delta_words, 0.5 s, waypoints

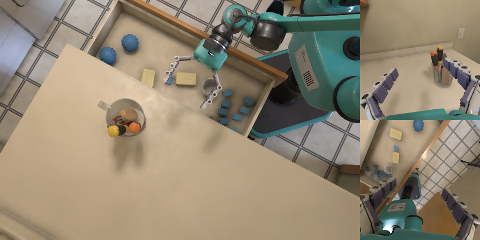R 60 817 518, 0 100 0, 5 0 100, 116. L 12 822 165, -56 14 -82, -83 -11 55, 116. Camera 1951, 0 99 12, 100 0 0

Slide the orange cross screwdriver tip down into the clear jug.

done
